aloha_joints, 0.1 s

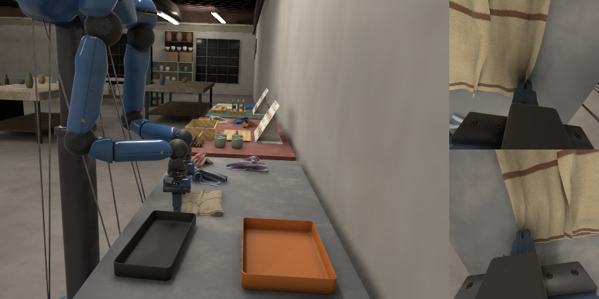R joints -21 -19 109 0 -89 -73, 298 -134 813, 1 0 -100, 100 7 1, 2. L joints -35 -17 107 0 -90 -52, 284 75 814, 0 0 -100, -100 -6 0, 2. Torso joints 768. Base. Camera 523 -1439 1342, -4 97 -22, 100 5 4
[-0.604, -0.290, 1.860, -0.003, -1.575, -0.902, 0.03, -0.359, -0.336, 1.894, 0.000, -1.554, -1.278, 0.02, 0.768, 0.000, 0.000, 0.000]

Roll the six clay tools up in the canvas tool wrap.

[-0.600, -0.287, 1.854, -0.003, -1.571, -0.906, 0.06, -0.358, -0.335, 1.893, 0.000, -1.554, -1.279, 0.00, 0.768, 0.000, 0.000, 0.000]
